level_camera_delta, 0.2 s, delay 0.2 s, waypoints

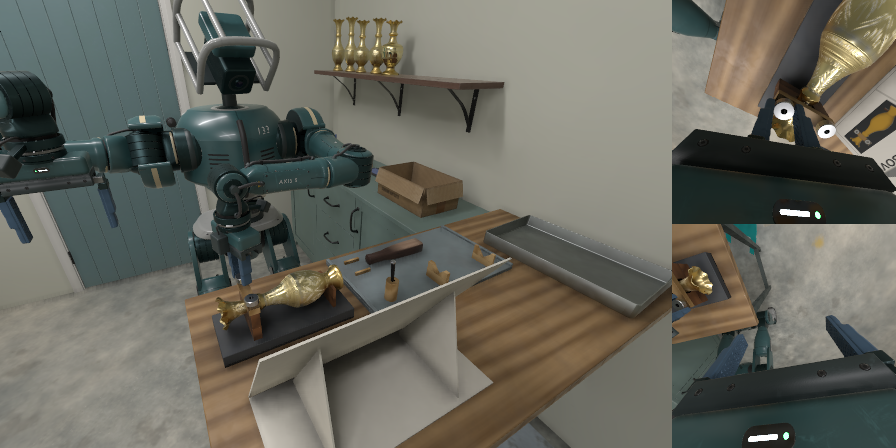R -447 262 474, 0 100 0, -88 0 -47, 110. L -195 414 547, 0 100 0, 72 0 -69, 26. Base. Camera 1379, 1 46 89, 100 -2 0

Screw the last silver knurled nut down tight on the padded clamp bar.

R501499501 L500500501500499500515 B499500500
